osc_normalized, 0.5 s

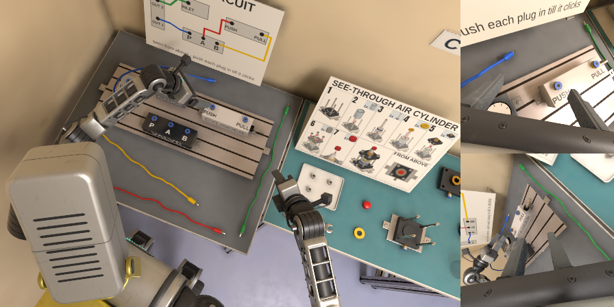R 459 -219 194, 50 51 -70, -33 -63 -70, 33. L 607 146 109, 49 -39 -78, -49 -86 12, 104. Base. Camera 151 -169 1182, 29 10 -95, 51 -86 6

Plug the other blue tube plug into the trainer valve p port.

[0.000, 0.000, 0.000, 0.000, 0.000, 0.000, 0.40, 0.238, 0.086, -0.142, 0.204, 0.063, 0.226, -0.88, 0.000, 0.000, 0.000]
